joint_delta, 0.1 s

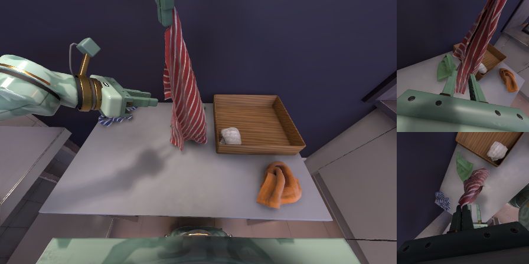R joints 132 0 -84 65 -111 116 78, 493 65 1272, 26 16 -95, -71 -64 -30, 2. L joints 87 69 -71 139 82 -55 47, 453 137 1102, 57 -62 -54, -73 -68 1, 27. Torso joints 309. Base. Head 0 52. Camera 153 0 1337, 62 0 -79, 0 -100 0

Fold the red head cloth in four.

R501500500500500500500499 L508454489486460471559500 E501500
